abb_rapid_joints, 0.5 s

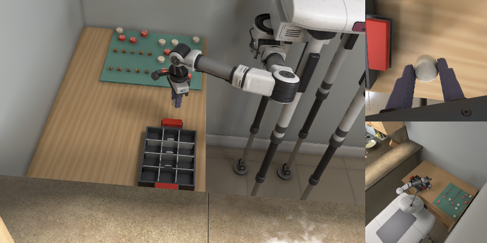R joints -95 105 85 122 74 87 -48, 581 216 89, 0 0 -100, 37 -93 0, 31. Torso joints 597. Base. Camera 602 1287 1140, -4 -68 -74, -100 -3 8
MoveAbsJ [-94.9,104.7,84.5,121.6,74.5,87.0,-48.5], vmax, fine, tool0;
g_MoveTo 31.2;
Set_torso [597.2];
Set_base [0.0,0.0,0.0];

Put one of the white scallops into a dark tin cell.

MoveAbsJ [-102.2,103.4,87.0,107.9,76.2,88.9,-37.1], vmax, fine, tool0;
g_MoveTo 29.7;
